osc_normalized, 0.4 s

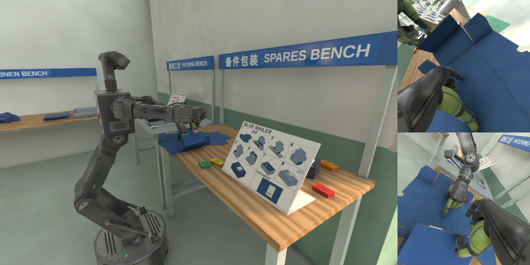R 489 -116 125, 5 19 -98, 23 95 20, 30, tips 16 16 108, 16 79 109, 6 43 74, -10 40 66, -22 39 60. L 474 30 12, 1 -5 -100, -5 100 -5, 74, tips 14 18 119, 16 -99 125, 6 -43 74, -10 -40 66, -21 -39 60. Base. Camera -119 -1263 543, 47 83 -31, 86 -50 -3

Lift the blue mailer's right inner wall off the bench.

[0.000, -0.260, 0.061, 0.000, 0.000, 0.000, 0.38, 0.002, -0.010, 0.007, 0.000, 0.000, 0.000, 0.000, 0.000, 0.000, 0.000, 0.000, 0.000, 0.000, 0.000, 0.000, 0.000, 0.004, 0.000, 0.000, 0.000, 0.000, -0.23, 0.011, 0.001, 0.000, -0.007, 0.002, 0.001, 0.000, 0.000, 0.000, 0.000, 0.000, 0.000, 0.000, 0.000, 0.000, 0.000, -0.001, -0.001]
